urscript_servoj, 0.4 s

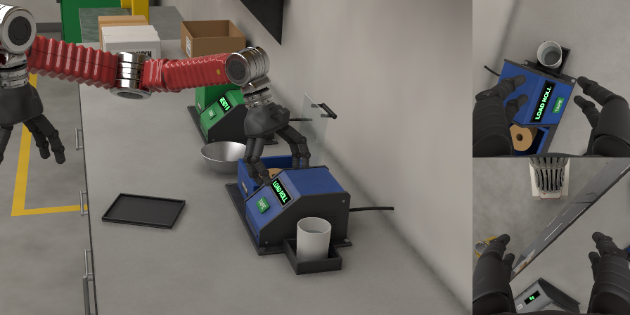R joints 103 17 -83 104 104 -97 -1, 399 9 318, 0 0 -100, 0 100 0, 126, tips 18 -74 147, 18 74 147, -18 74 147, -18 -74 147. L joints 53 54 -32 76 -120 84 -111, 627 511 182, 40 -1 -91, -42 -89 -17, 81, tips 18 49 147, 18 -48 147, -18 -48 147, -18 48 147. Torso joints 560. Camera 1239 -686 808, -47 78 -41, 85 53 2
servoj([1.8061, 0.2887, -1.4551, 1.8134, 1.8218, -1.6898, -0.0190]) # right
rq_move(0) # right
set_thumb([0.018, -0.074, 0.147]) # right
set_index([0.018, 0.074, 0.147]) # right
set_middle([-0.018, 0.074, 0.147]) # right
set_ring([-0.018, -0.074, 0.147]) # right
servoj([0.9246, 0.9484, -0.5655, 1.3198, -2.0868, 1.4575, -1.9389]) # left
rq_move(92) # left
set_thumb([0.018, 0.049, 0.147]) # left
set_index([0.018, -0.048, 0.147]) # left
set_middle([-0.018, -0.048, 0.147]) # left
set_ring([-0.018, 0.048, 0.147]) # left
set_torso([0.560])

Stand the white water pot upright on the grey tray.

servoj([1.8062, 0.2876, -1.4548, 1.8132, 1.8230, -1.6901, -0.0181]) # right
servoj([1.1498, 0.7015, -0.7122, 0.8712, -2.2062, 1.3695, -2.2405]) # left
rq_move(90) # left
set_index([0.018, -0.049, 0.147]) # left
set_middle([-0.018, -0.049, 0.147]) # left
